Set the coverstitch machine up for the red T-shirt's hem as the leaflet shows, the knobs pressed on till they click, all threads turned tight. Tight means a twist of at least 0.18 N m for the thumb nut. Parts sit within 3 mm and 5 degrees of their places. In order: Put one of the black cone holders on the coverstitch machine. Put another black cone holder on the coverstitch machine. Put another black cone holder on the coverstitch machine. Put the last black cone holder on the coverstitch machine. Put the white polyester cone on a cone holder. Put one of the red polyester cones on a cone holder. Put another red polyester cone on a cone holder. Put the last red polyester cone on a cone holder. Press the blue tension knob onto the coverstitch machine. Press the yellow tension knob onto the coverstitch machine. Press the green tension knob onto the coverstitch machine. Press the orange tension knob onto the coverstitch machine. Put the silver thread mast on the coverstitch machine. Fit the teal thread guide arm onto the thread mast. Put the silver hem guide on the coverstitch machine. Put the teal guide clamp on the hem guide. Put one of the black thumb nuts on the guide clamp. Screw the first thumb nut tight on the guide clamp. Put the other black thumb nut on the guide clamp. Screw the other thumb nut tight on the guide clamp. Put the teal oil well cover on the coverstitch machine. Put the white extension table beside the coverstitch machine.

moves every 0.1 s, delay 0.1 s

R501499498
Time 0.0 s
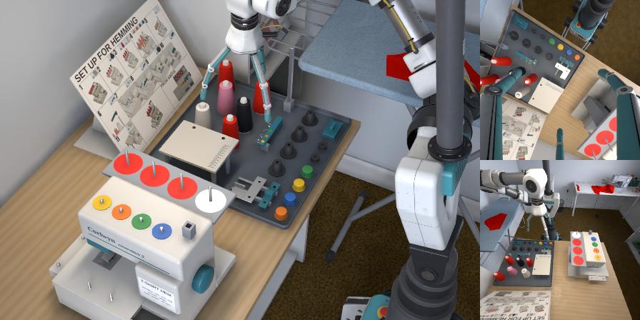C547 R504787575500600500454500411175t500404700i583548700m417548700e578730626

R501497498
R501493498e495507505
R501487498e493508506
R502482498501500501500e492506506
R502477498e493500503
R502471498e494495501
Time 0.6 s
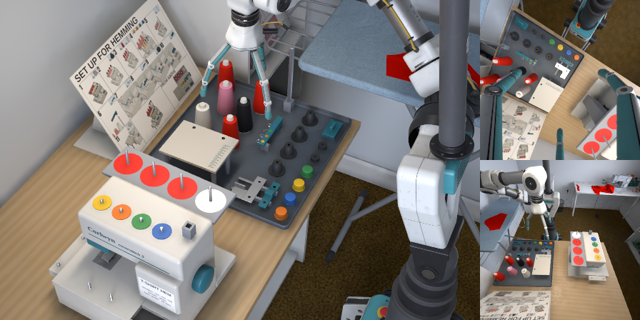C547 R504783574500600500454500411175t500404700i583548700m417548700e576731627

R501466498e495491498
R501467498e496489497
R500469499e497488497
R500470498e498486497
R500470499e499483497
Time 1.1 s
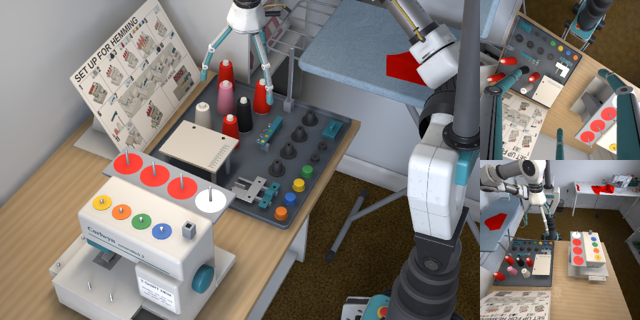C547 R504770574499600500454500411175t500404700i583548700m417548700e575726626

R501469498e499482496
R501473499e500483497
R500474499e499484497
R500475499e499484498
R500472498e499482497
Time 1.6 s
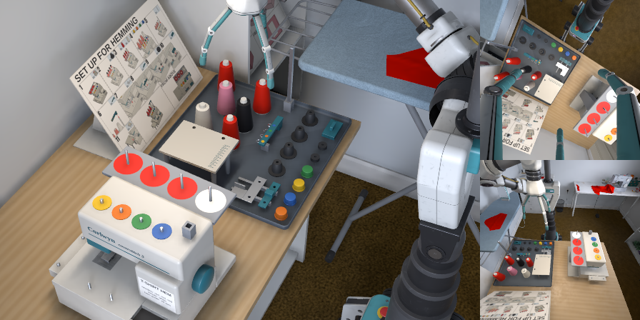C547 R504758574499600500454500411175t500404700i583548700m417548700e574718624

R500472498500500500500e499481497
R500473498e499481497
R500474499e499482498
R500474499e499483498
R500476499e498484499
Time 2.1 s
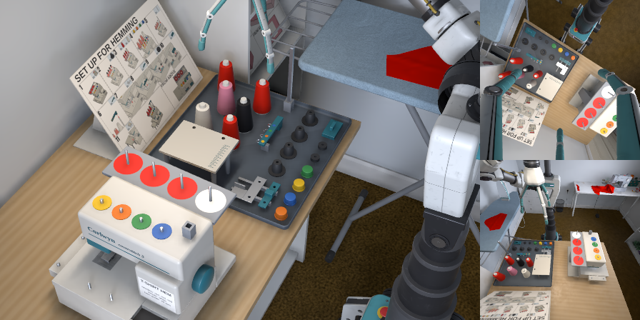C547 R504748574500600500454500411175t500404700i583548700m417548700e574710622

R500473498e498482498
R500474498e498482498
R500475498e498483499
R500474498e497483499
R500473499e497482499
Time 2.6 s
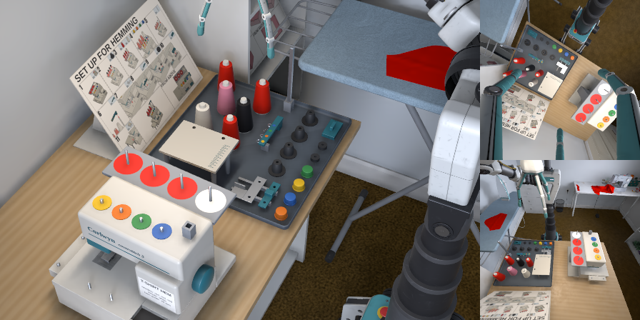C547 R504739574499600500454500411175t500404700i583548700m417548700e573703622

R500473499e497481499
R500473498e497482499
R500474498e497482499
R500474498500500499500e498481500
R501475499e499478500
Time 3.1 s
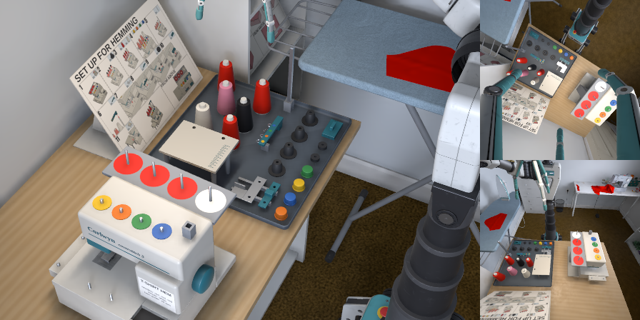C547 R504728575499600500454500411175t500404700i583548700m417548700e572695621

R501474499e500477501
R501477498500500500500e501477503
R500482498e501482503
R500488498
hold
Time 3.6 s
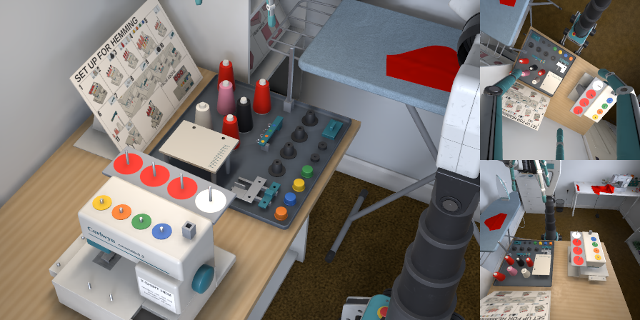C547 R504720575500600500454500411175t500404700i583548700m417548700e572687621

hold
hold
hold
hold
hold
B501502500
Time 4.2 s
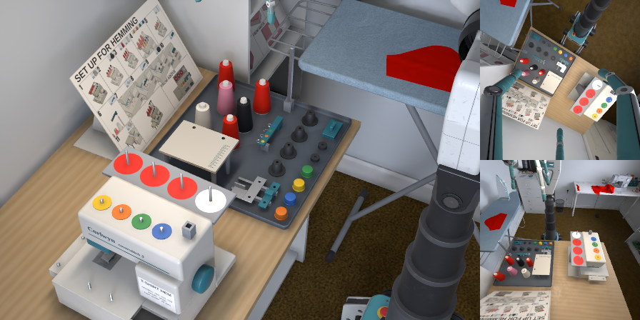C547 R504719575500600500454500411175t500404700i583548700m417548700e572686621

B505509500
B512521500
B519534500
B525546500
B528553500
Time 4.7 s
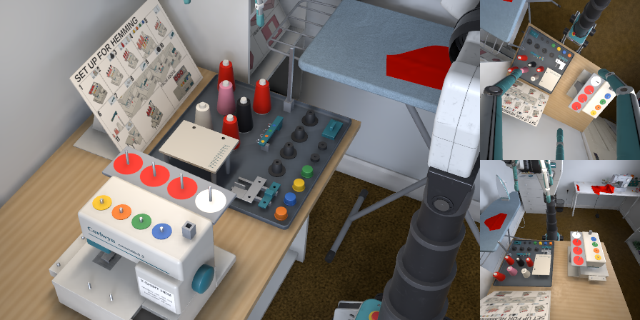C547 R493719569500600499454499411175t500404700i583548700m417548700e559686612

B531557500
B531556500
B530553500
B527547500
B523539500
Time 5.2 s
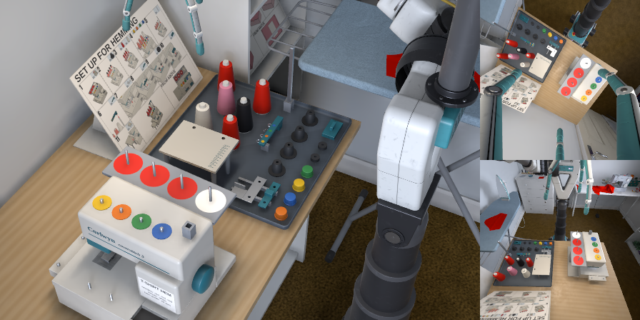C547 R464719548501600500454501411175t500404700i583548700m417548700e533686595

B516528500
B509515501
hold
hold
hold
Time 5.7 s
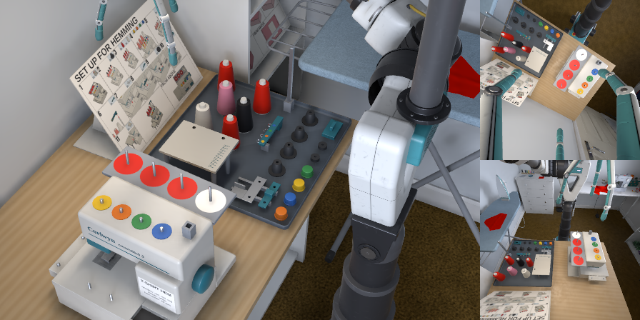C547 R458719544500600500454500411175t500404700i583548700m417548700e527687592

hold
hold
hold
hold
hold
